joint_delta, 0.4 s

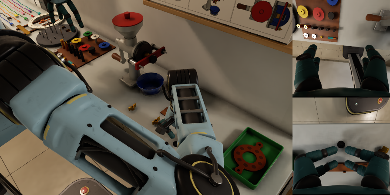R joints 11 69 -34 121 -119 83 137, 358 -308 12, 0 0 -100, 10 99 0, 14, tips 19 -15 109, 19 15 109, -19 15 109, -19 -16 109. L joints 90 65 -80 117 94 -98 142, 417 252 223, 0 0 -100, 0 -100 0, 112, tips 19 66 131, 19 -66 131, -19 -66 131, -19 66 131. Torso joints 704. Base. Camera -2 -539 595, 52 51 -69, 64 -76 -8

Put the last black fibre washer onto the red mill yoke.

R492494493491485484498500t500501500i500499500m500500500r500501500 B500500500
